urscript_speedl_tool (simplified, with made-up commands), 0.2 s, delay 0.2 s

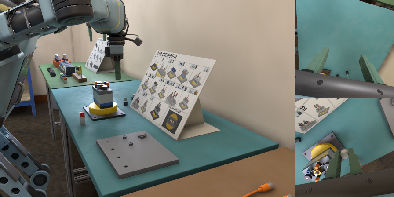R -119 193 993, 0 100 1, 9 1 -100, 17. L -290 77 1517, 0 100 0, 90 0 44, 68. Base. Camera 381, 0 28 96, 100 1 0

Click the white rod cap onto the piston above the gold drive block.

right: speedl(in_tool([-0.101, -0.204, -0.075, 0.00, 0.01, -0.53]), a=5)
right: rq_move(254)
left: speedl(in_tool([0.000, 0.000, 0.000, 0.00, 0.00, 0.00]), a=5)
left: rq_move(98)
set_base([0.000, 0.000, 0.00])
